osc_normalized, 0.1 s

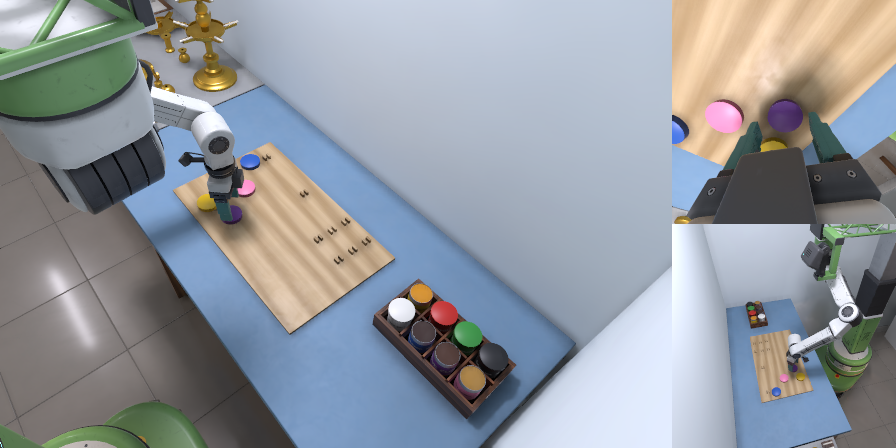R 579 285 53, 0 0 -100, -69 -72 0, 68. Base. Camera 279 -462 935, 42 47 -78, 77 -64 3

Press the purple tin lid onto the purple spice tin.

[0.000, -0.001, -0.045, 0.000, 0.000, 0.000, -0.44, 0.000, 0.000, 0.000]
